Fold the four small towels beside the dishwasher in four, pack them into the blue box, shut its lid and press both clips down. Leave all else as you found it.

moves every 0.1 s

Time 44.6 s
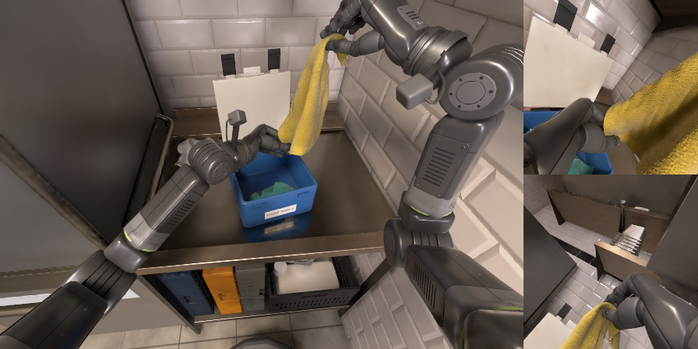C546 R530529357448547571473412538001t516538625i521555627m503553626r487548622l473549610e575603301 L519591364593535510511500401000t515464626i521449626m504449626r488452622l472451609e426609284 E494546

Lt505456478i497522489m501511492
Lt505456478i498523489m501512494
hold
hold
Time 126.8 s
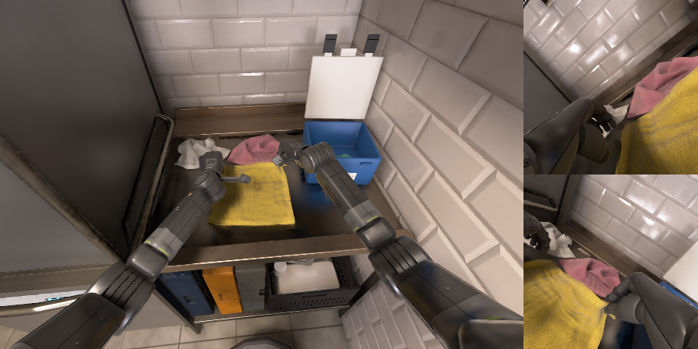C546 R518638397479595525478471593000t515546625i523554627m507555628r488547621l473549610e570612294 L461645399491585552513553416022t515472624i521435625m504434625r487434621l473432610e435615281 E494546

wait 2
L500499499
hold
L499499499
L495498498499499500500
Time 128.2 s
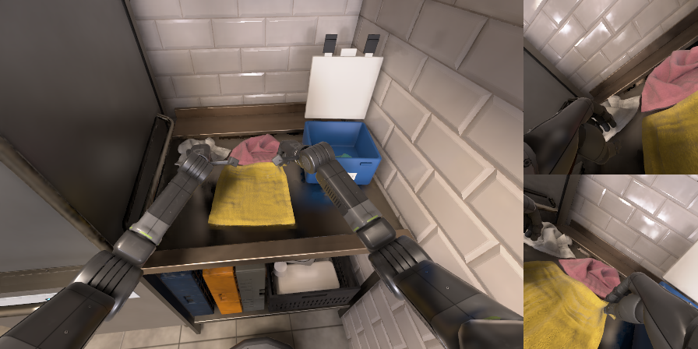C546 R518638397479595525478471593000t515546625i523554627m507555628r488547621l473549610e570612294 L452640397492594533520534408022t515472624i521435625m504434625r487434621l473432610e430610284 E494546

L504482502487500497500
L503485502490500498500
L502490500494500499500
R500499498 L501494499497500499500
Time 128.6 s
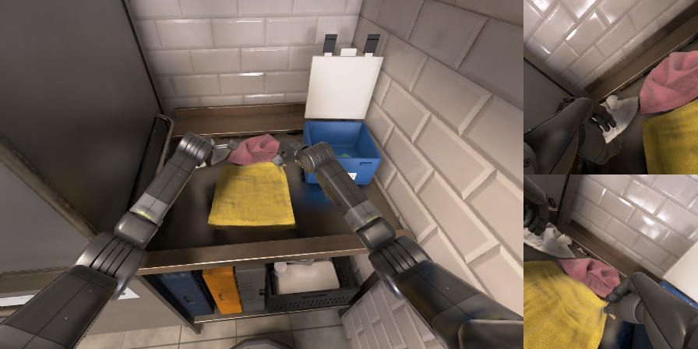C546 R518638397479595525478471593000t515546625i523554627m507555628r488547621l473549610e570612294 L454635398495598521520521404022t515472624i521435625m504434625r487434621l473432610e431603290 E494546

hold
hold
hold
L504502501499503500500
L508505503498506500500
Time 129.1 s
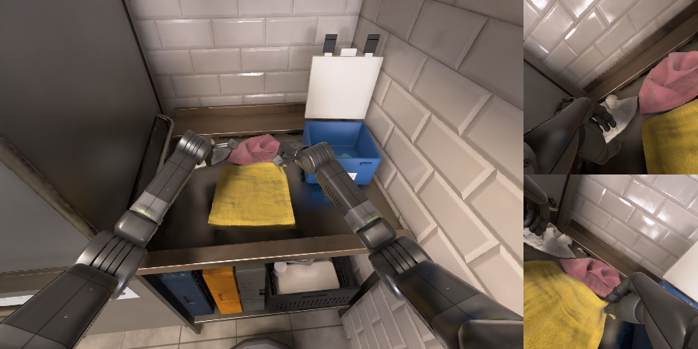C546 R518638397479595525478471593000t515546625i523554627m507555628r488547621l473549610e570612294 L454635398496598519519520404022t515472624i521435625m504434625r487434621l473432610e432603291 E494546

L513507505497509500500
L515509506496511500500
L517510506496511500500
L516510505496511499500
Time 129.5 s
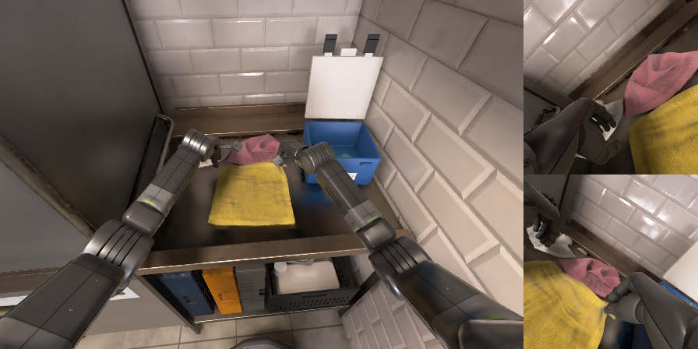C546 R518638397479595525478471593000t515546625i523554627m507555628r488547621l473549610e570612294 L461640401498599514504514401022t515472624i521435625m504434625r487434621l473432610e436598295 E494546

L515511505496511499500
L513513505496510500500
L511514503498507500500
L508515502e512488507
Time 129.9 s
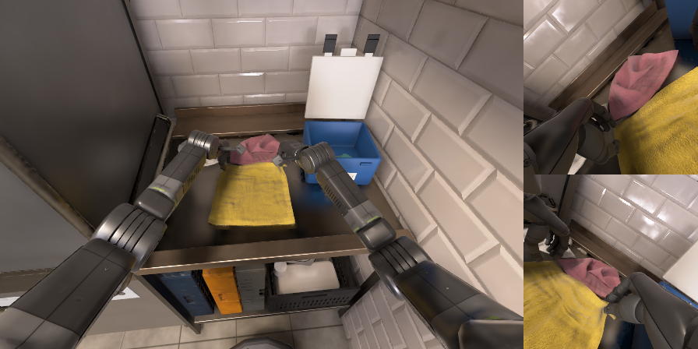C546 R518638397479595525478471593000t515546625i523554627m507555628r488547621l473549610e570612294 L467646403501600509490509401022t515472624i521435625m504434625r487434621l473432610e443592299 E494546

L504513500e508491506
L501508500e507493504
Lr500502500l500502500
Lt501496500i500503500m500501500r500506500l500505500
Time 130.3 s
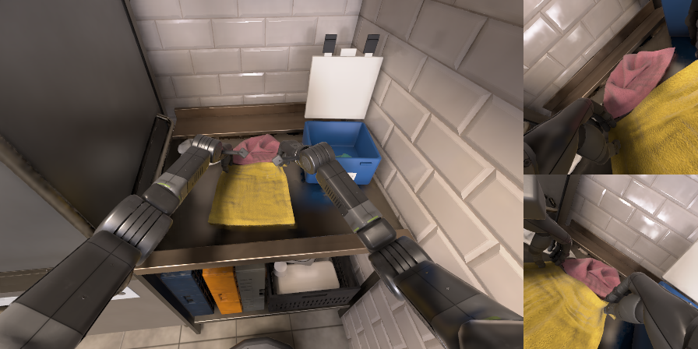C546 R518638397479594525478471593000t515546625i523554627m507555628r488547621l473549610e570612294 L468649404501600509489509401021t514471624i521435625m504434625r487434621l473432610e445589301 E494546

Lt502492498i500505498m500502499
L499504498t502489497i499506498m500503499
Lt501493499r500502500l500502500
Lt500499500i500501500m500501500
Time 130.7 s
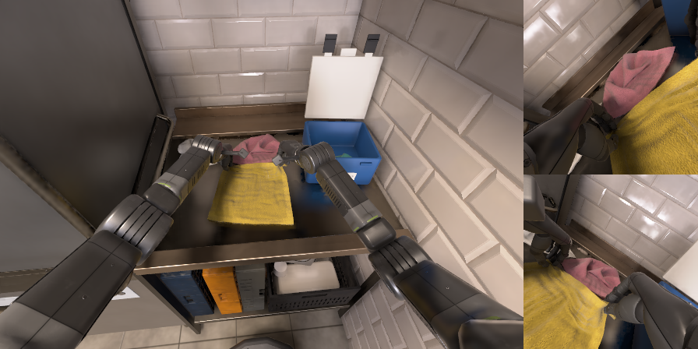C546 R518638397479595525478471593000t515546625i523554627m507555628r488547621l473549610e570612294 L468650404501600509489509401007t516461621i520440624m504437624r487440621l473437609e445589301 E494546

Lt500503502i500499501
Lt500505502r500501500l500501500
Lt500503501i500500501m500501500l500501500
Lt501491497i500507498m500504499r500502500l500502500
L498501497t503479491i500514495m500508498
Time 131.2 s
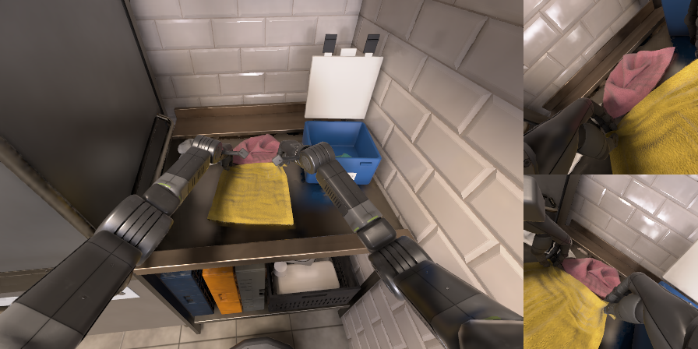C546 R518638397479595525478471593000t515546625i523554627m507555628r488547621l473549610e570612294 L468650404501600509489509401003t516459621i521442624m504439624r487442621l472439610e445589301 E494546

L498500497t503475488i499516494m500509498l500502500
L499499497t503477488i499515494m500507498r500502500e497497502
L499498498t503477488i499516494m500506498r500502500l500502500e497495502
Lt503477488i500517494r500503500l500503500e499496502
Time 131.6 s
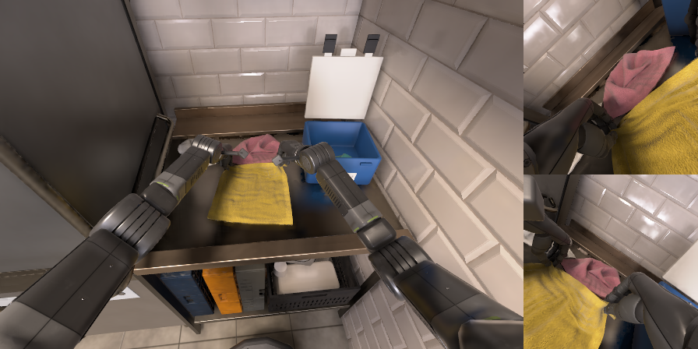C546 R518638397479595525478471593000t515546625i523554627m507555628r488547621l473549610e570612294 L468650404501600509489509401000t516456621i520441624m504444623r487444621l472442610e444589301 E494546

Lt503476488i500518493m501506498
Lt503476487i499519493m501507498r500502500l500502500
Lt503476487r500502500l500502500
Lt503475487i498520492m500507497r500502500
Lt503474486m500507497r500502500l500502500
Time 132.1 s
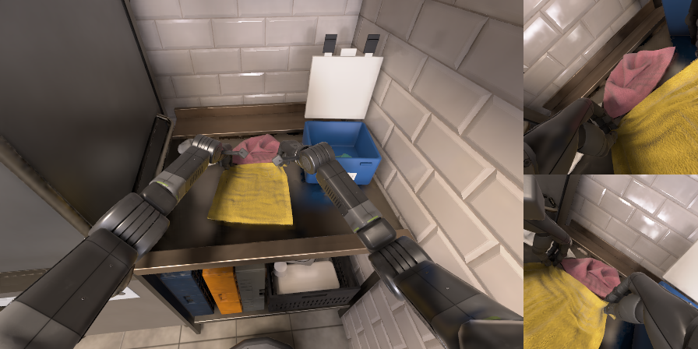C546 R518638397479595525478471593000t515546625i523554627m507555628r488547621l473549610e570612294 L468649404501600509489509401000t516456621i521442625m504445624r487447622l472445610e443588301 E494546

Li499520492m500508497
Lr500501500
Lr500501500l500501500
Lt503473486i499521491r500501500
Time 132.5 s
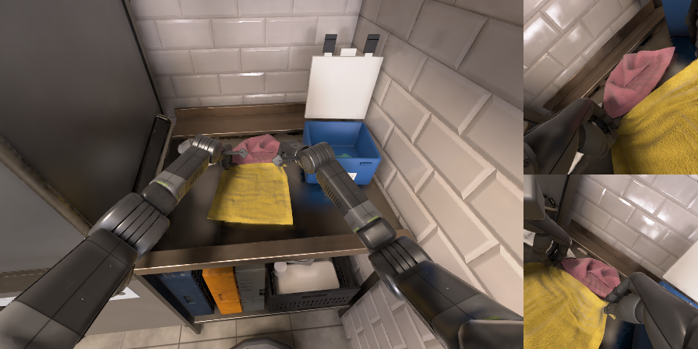C546 R518638397479595525478471593000t515546625i523554627m507555628r488547621l473549610e570612294 L468649404501600509489509401000t516456621i520442625m503447624r487448622l472446610e443588301 E494546

L499499497m501507497
L499495496501499500500r500501500l501501500
L499492493502499500500t503473485i498522491
L499488490503499499500r500501500l500501500
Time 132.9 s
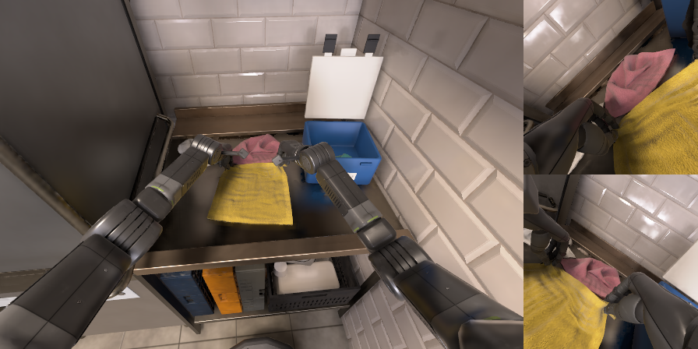C546 R518638397479595525478471593000t515546625i523554627m507555628r488547621l473549610e570612294 L468647402501599511490511401000t518454622i527443626m504447624r487449622l473447610e440591299 E494546

L499485488504499499500t502473485m501508497r500501500l500501500
L498485487505498498500t501473485r500502500l500502500
L498487486505497497500i489518492m501508497
L498487485505497497500
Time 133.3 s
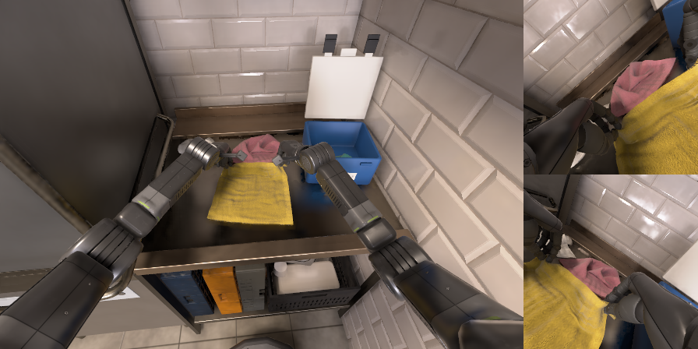C546 R518638397479595525478471593000t515546625i523554627m507555628r488547621l473549610e570612294 L468642397503598518494519402000t518454622i529445626m504448624r487451622l472449610e430598294 E494546

L498487485505498497500
L498490488504498498500t502473485i491520491
L499494493503498498500
L499497496
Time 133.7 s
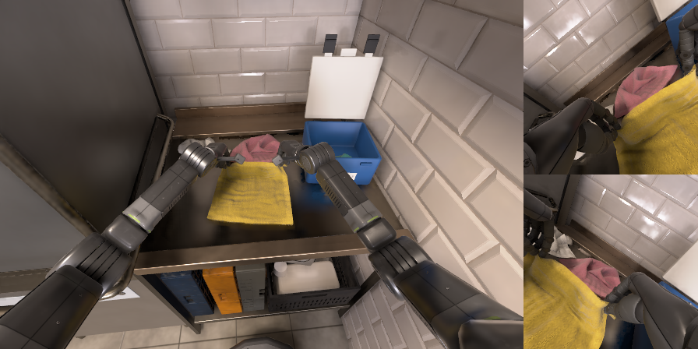C546 R518638397479595525478471593000t515546625i523554627m507555628r488547621l473549610e570612294 L467638393506597524498524403000t517453622i527444626m504448624r487451622l473449610e425603289 E494546

hold
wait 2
L501498499
Le511508497
Le518514494
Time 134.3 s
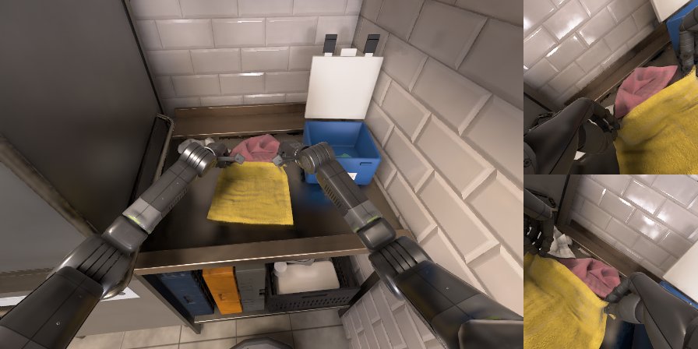C546 R518638397479595525478471593000t515546625i523554627m507555628r488547621l473549610e570612294 L467638393506597524498524403000t517453622i527444626m504448624r487451622l473449610e426604289 E494546

L500500499e521514493
Le521512494
Le522511494
Le523510494
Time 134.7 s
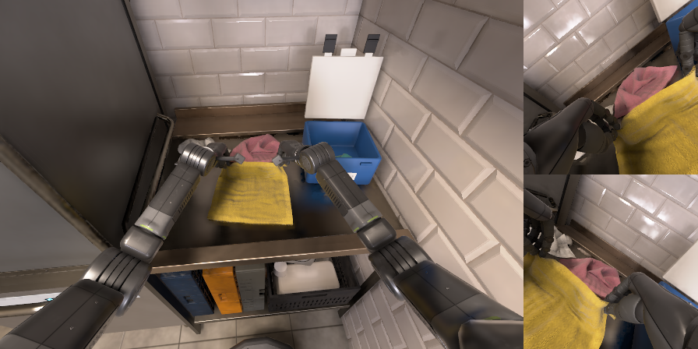C546 R518638397479595525478471593000t515546625i523554627m507555628r488547621l473549610e570612294 L467638393506597524498524403000t517453622i527444626m504448624r487451622l473449610e435610286 E494546

Le517506496
hold
L499499499
hold
hold
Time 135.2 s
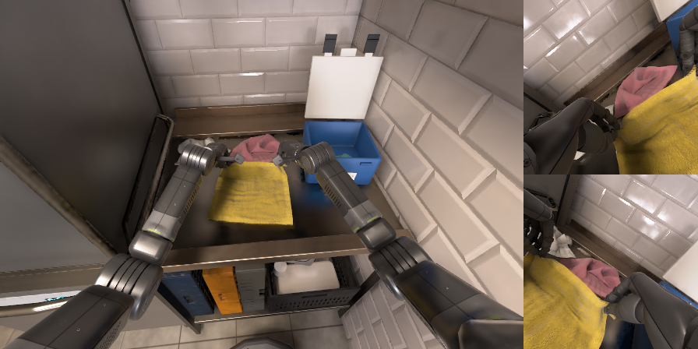C546 R518638397479595525478471593000t515546625i523554627m507555628r488547621l473549610e570612294 L467638393506597524498524403000t517453622i527444626m504448624r487451622l473449610e439611285 E494546

R500498494 L498498494502499500500
R500498487502499500500 L497498488503498499500e491509489
R500498482504499500500 L496499483505497499500e485511485
R500499479504499500500 L496498481506497498500e482511483
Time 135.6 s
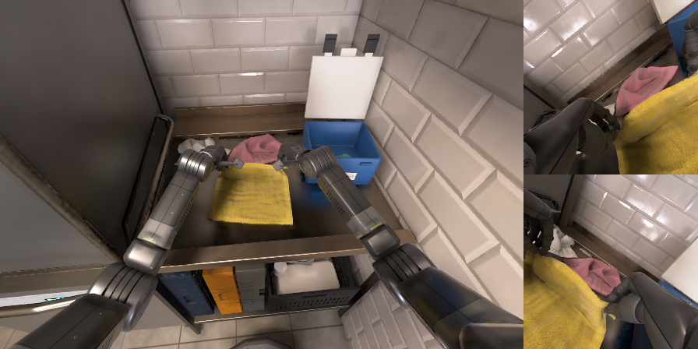C546 R518638392479594527477468592000t515546625i523554627m507555628r488547621l473549610e573615290 L466638389506596528501528404000t517453622i527444626m504448624r487451622l473449610e435615280 E494546

R500499478504499500500 L496499480506497498500e481511482
R500499478504500500500 L496499481506497498500e481510483
R500499478504500500500 L496499481506497498500e483509482
R501499478504499500500 L496499481506497498500e488509481
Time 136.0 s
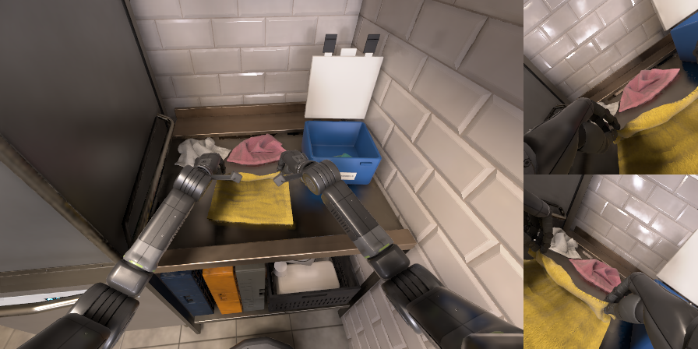C546 R518638384478592533477462590000t515546625i523554627m507555628r488547621l473549610e576620282 L465638382507592538506537407000t517453622i527444626m504448624r487451622l473449610e427620272 E494546

R501500478504499500500 L496501480505497499500
R501501478505500501500 L496501480505498500500
R500501478505500501500 L496501481505499500500e500512477
R500502478504500501500 L496501481504500500500e501511477
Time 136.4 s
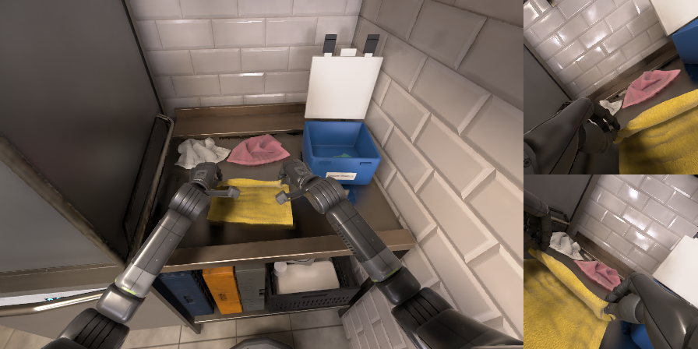C546 R518638374477589539477456587000t515546625i523554627m507555628r488547621l473549610e579625272 L463638374507589545509545411000t517453622i527444626m504448624r487451622l473449610e425625262 E494546

R501502479504500501500 L496502481504500500500e498510478
R501502478504501502500 L495502481505499500500
R500502478504501502500 L496503481505499500500
R501502479504500501500 L497503482504500500500
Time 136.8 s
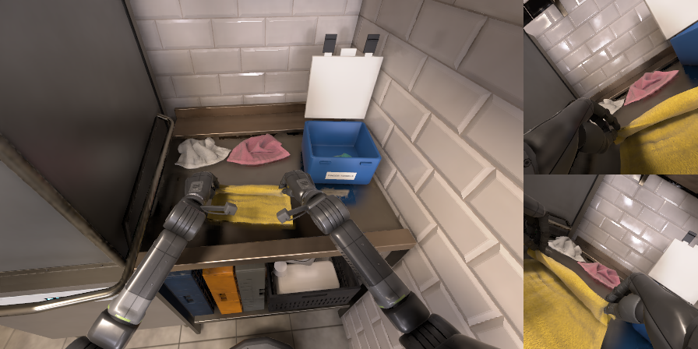C546 R519639366475586545479450584000t515546625i523554627m507555628r488547621l473549610e580628261 L462639366506586551510551414000t517453622i527444626m504448624r487451622l473449610e425629252 E494546

R502504479504500501500 L498504482503500501500
R502505480504500501500 L498505483503499501500
R502506480503500501500 L499506483503499500500
R502507481502501501500 L500507483503499500500
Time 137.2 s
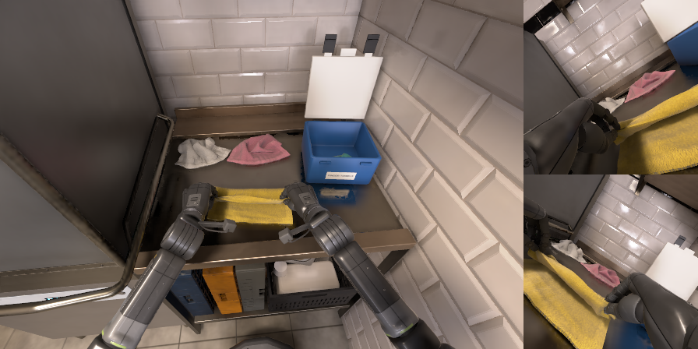C546 R519641357474583550480445581000t515546625i523555627m507555628r488547621l473549610e581631250 L461641359506583555510555417000t517453622i527444626m504447625r487451622l473449610e425631243 E494546

R502508481502501501500 L501508484503500500500
R502507482503500500500 L501508485503500500500
R502506486502500500500 L500506488
R502504491501500500500 L500503492501499500500
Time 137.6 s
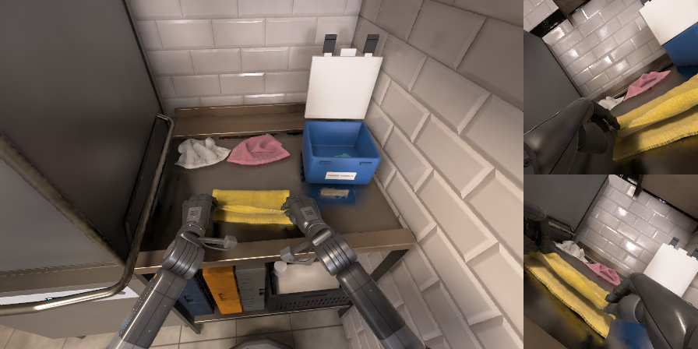C546 R520644350474581553481442579000t515546625i523555627m507555628r488547621l473549610e580632241 L462645352506581559510558419000t517453622i527444626m504447625r487451622l473449610e427633235 E494546

R501501496501500500500 L499502497
R501500499
hold
hold
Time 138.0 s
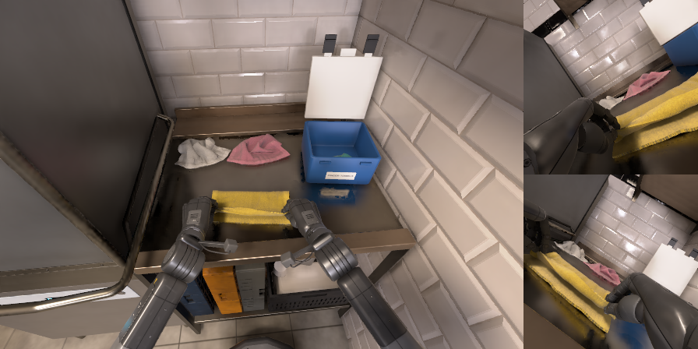C546 R520645348474580553481442579000t515546625i523555627m507555628r488547621l473549610e580632238 L462645351506580559510558419000t517453622i527444626m504447625r487451622l473449610e428633233 E494546

R501502499502500501500 L498501499502500501500
R501503497504500501500 L497503497504499501500
R501504496504501501500 L496505496505499500500
R502504496504501501500 L496505496504499500500
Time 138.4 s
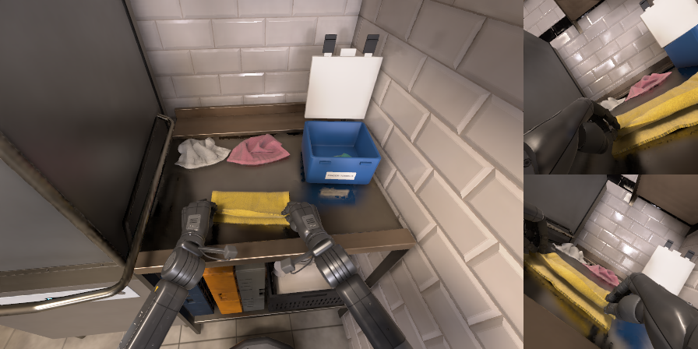C546 R520646347473577558482437576000t515546625i523555627m507555628r488547621l473549610e578632235 L462646350505577564511563423000t517453622i527444626m504447625r487451622l473449610e430634229 E494546

hold
R502501500
hold
hold
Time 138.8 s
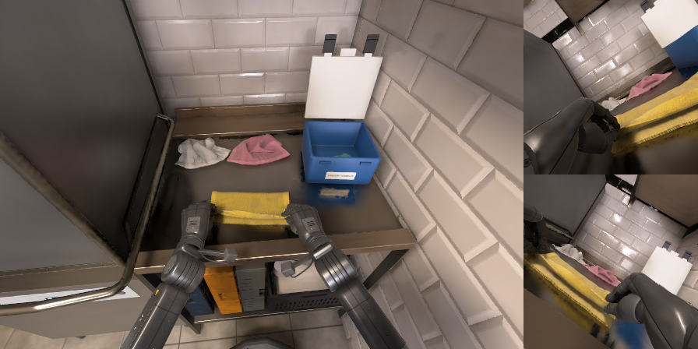C546 R520647346473576559483436575000t515546625i523555627m507555628r488547621l473549610e577632232 L461647349505576564511564424000t517453622i527444626m504447625r487451622l473449610e431634228 E494546

R501499501t505538480i496476489
R501498501t504526487i497484493m497489493r500504501l499503500 L498498501t501483491i493516493m500504497r500497500l499497500
R501497501t501503497i498499498m498501497r500508500l498512501 L498497501t499501499i494503497m500496499r500492500l499491500
Rt501488499i498509499m498510499r499518502l499514501 Lt499515502i495495499m500490501r500487501l499489500e495498502
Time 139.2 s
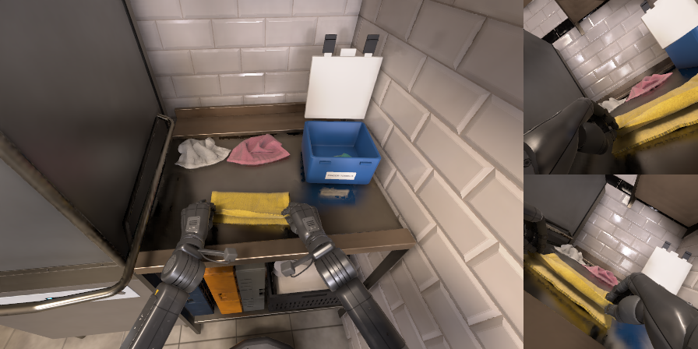C546 R520646346473576559483436575000t514546624i523558627m504557627r488552622l471556610e577632233 L461646349505576564511564424000t515454621i523442626m504444624r487447621l472444610e431634228 E494546

Rt501483500i498511500m500509498r500514501l500510500 L497499502t499518503i497493499m500490501r501491500l500488500
Rt500481500i498506498m499507498r500508500l501505499 Lt499517503m500492501r500492500l501493500
R500499501t500490501i499502499m499502499l501504499 Lt499508501m500497500l501495500
R500499501t500498500i500498499r500500499 Lt500501500i500499500r500497500
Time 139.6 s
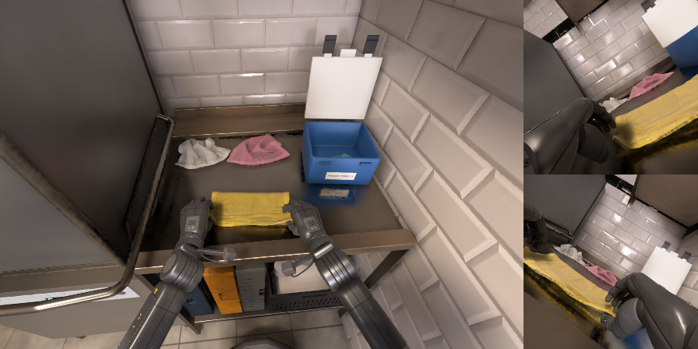C546 R521646346473576559483436575022t515528624i521565625m504565625r487563622l472565609e577632233 L461646350504576564511564424021t515472624i521436625m504436625r487437622l472435610e430634228 E494546

Rm500499500 Lm500501500
Rt500502500m500499500 Li500501500
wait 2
R499500501 L500500501
R498500502 L501501502
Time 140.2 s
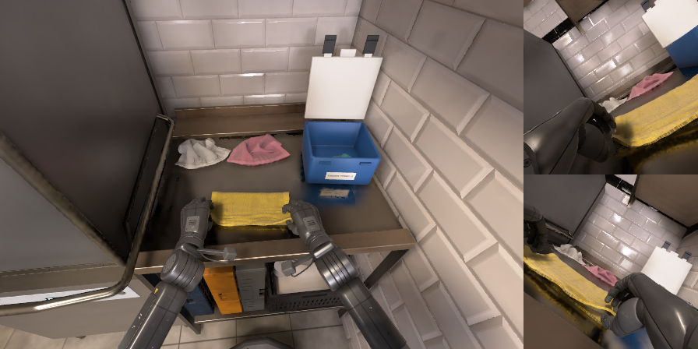C546 R521646347473576559483436575019t515530624i521563625m504564625r487564622l473566609e577632233 L461646350504576564511564424018t515470624i521437625m504436625r488436622l472434610e430634228 E494546

hold
hold
L499499500
hold
R503499500499500500500 L497499499
